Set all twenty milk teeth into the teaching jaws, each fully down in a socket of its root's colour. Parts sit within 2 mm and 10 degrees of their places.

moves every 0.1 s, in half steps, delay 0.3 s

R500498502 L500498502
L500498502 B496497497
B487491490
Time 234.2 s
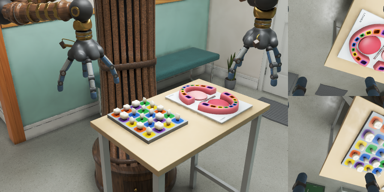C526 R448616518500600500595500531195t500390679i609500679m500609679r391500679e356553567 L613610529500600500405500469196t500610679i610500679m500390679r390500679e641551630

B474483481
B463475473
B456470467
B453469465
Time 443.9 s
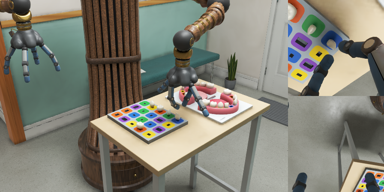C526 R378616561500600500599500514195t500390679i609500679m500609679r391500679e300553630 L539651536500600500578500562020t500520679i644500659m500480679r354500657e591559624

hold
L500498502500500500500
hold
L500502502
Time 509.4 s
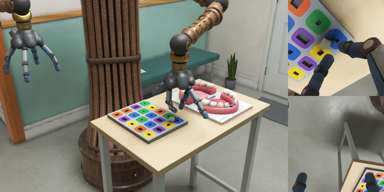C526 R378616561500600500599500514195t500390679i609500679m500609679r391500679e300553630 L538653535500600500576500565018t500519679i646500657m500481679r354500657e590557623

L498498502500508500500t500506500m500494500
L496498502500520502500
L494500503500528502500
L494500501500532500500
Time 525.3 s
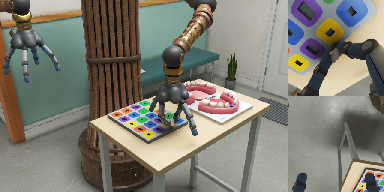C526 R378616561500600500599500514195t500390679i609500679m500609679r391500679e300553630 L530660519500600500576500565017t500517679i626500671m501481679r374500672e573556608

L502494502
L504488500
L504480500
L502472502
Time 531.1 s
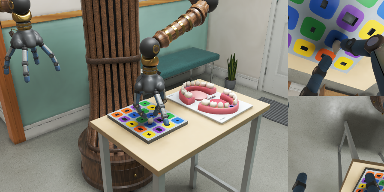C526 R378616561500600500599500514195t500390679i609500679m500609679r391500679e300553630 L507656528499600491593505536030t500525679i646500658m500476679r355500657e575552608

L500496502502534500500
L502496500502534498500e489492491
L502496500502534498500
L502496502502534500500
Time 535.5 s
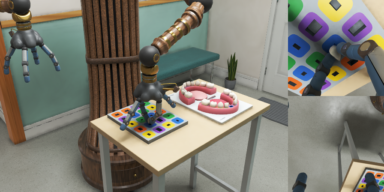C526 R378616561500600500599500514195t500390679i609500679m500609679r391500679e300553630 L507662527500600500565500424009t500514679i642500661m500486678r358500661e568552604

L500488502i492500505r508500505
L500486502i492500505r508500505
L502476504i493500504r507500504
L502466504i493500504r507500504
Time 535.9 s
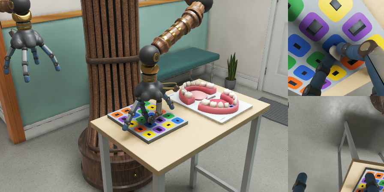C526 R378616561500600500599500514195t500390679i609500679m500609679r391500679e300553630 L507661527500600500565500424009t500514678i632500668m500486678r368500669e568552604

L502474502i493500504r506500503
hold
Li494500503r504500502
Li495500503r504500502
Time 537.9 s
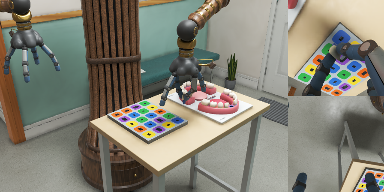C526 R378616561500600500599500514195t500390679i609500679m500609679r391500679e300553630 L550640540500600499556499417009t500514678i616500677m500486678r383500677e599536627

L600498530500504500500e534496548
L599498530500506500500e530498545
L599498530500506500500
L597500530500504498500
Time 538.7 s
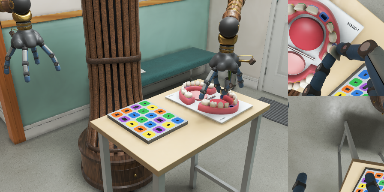C526 R378616561500600500599500514195t500390679i609500679m500609679r391500679e300553630 L593641553500600500549500413009t500514678i616500677m500486678r383500677e615535650

L513508506500502498500
L504502503
hold
hold
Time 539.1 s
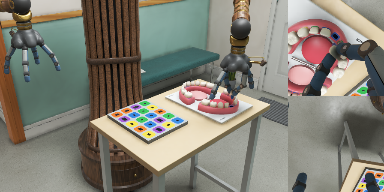C526 R378616561500600500599500514195t500390679i609500679m500609679r391500679e300554630 L602644555500600500547500412009t500514678i616500677m500486678r383500677e616537653

hold
hold
L498498502
L496498500
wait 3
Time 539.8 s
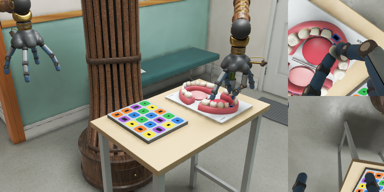C526 R378616561500600500599500514195t500390679i609500679m500609679r391500679e300554630 L602644555500600500547500412009t500514678i616500677m500486678r383500677e616537653

L498512502
L496526500500498500500
L496532500
L498532500
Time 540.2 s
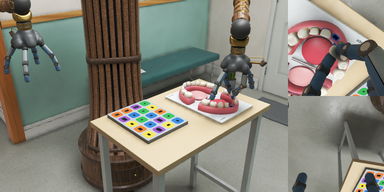C526 R378616561500600500599500514195t500390679i609500679m500609679r391500679e300554630 L601645555500600500547500412009t500514678i616500677m500486678r383500677e616538652

L498528502
L498524502
L498522502e493514489
L498524502e493510489
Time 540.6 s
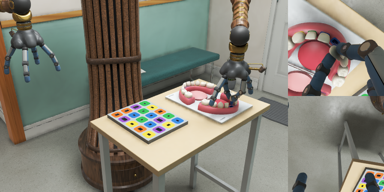C526 R378616561500600500599500514195t500390679i609500679m500609679r391500679e300554630 L601652555500600500548500412009t500514678i616500677m500486678r383500677e615543651

L500526504
L500524504
L500516502
hold
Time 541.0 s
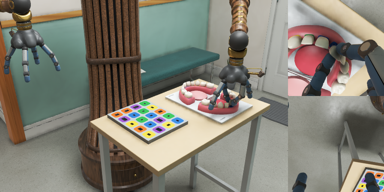C526 R378616561500600500599500514195t500390679i609500679m500609679r391500679e300554630 L601657555500600500547500412009t500514678i616500677m500486678r383500677e614544650

hold
hold
L500504504t500493496m499511494r501500500
L500500504t500498499m500504498
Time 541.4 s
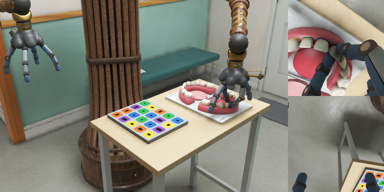C526 R378616561500600500599500514195t500390679i609500679m500609679r391500679e300554630 L601659555500600500548500412008t500514678i616500677m500486678r383500677e614546650

L500492502t500501500m500499500r499500500
L498482502t500501500m500499500r499500500
L499460504t500502500m500498500
L499440506t500503500i502500499m500497500r499500499
L495422511t500509500i516500492m500491500r485500492e509454507
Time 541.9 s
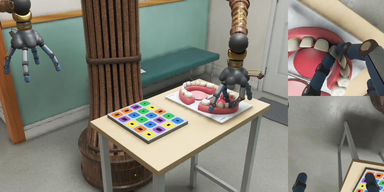C526 R378616561500600500599500514195t500390679i609500679m500609679r391500679e300554630 L601657555500600500547500412011t500515678i616500677m500485679r382500677e614545650

L490414513t500513500i517500491m500486500r483500490e509444509
L485412522t500517500i517500490m500483500r484500490e513448521
L478418535t500515501i510500492m500483501r492500494e513452527
L471424544i510500492r492500494e512454531
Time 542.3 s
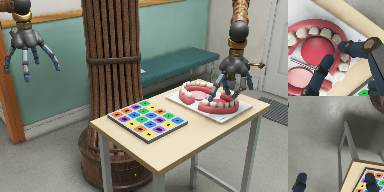C526 R378616561500600500599500514195t500390679i609500679m500609679r391500679e300553630 L600641556501600499548499412027t500524678i629500671m500477678r370500670e617535654

L466430553t500505500i510500492e512452535
L459444562r489500490e513464541
L458450566i504500496e511466539
L455462572r491500492e509466539
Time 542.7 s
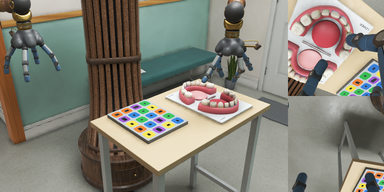C526 R378616561500600500599500514195t500390679i609500679m500609679r391500679e300554630 L595627564501600499548499412057t500538679i639500663m500462679r364500666e620526660

L453468572i501500499r492500493
L451472575r495500496
L451476577r497500497e507482539
L453482574e504480534
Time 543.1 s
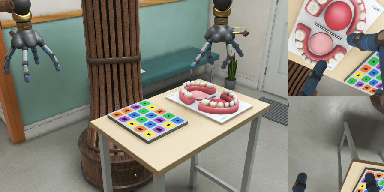C526 R378616561500600500599500514195t500390679i609500679m500609679r391500679e300554630 L585617578501600499548499412059t500539679i645500658m500461679r358500661e623517671

L454488568e504482530
L464492553
L476494535
L488498518
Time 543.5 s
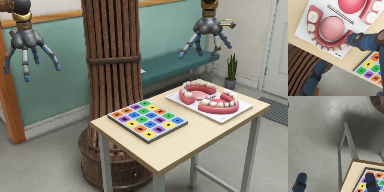C526 R378616561500600500599500514195t500390679i609500679m500609679r391500679e300554630 L574612596501600499548499412059t500539679i646500658m500461679r354500658e624510683

hold
hold
hold
hold
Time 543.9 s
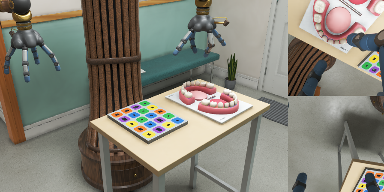C526 R378616561500600500599500514195t500390679i609500679m500609679r391500679e300554630 L570611601501600499548499412059t500539679i646500658m500461679r354500657e624510685

hold
hold
hold
hold
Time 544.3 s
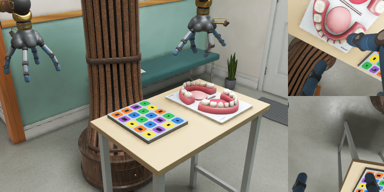C526 R378616561500600500599500514195t500390679i609500679m500609679r391500679e300554630 L570611601500600500548500412059t500539679i646500658m500461679r354500657e624510685

hold
hold
hold
hold
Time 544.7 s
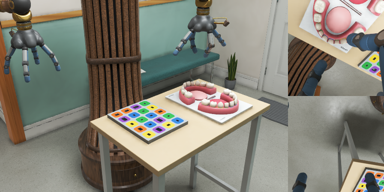C526 R378616561500600500599500514195t500390679i609500679m500609679r391500679e300554630 L570611600500600500548500412059t500539679i646500658m500461679r354500657e624510685

done
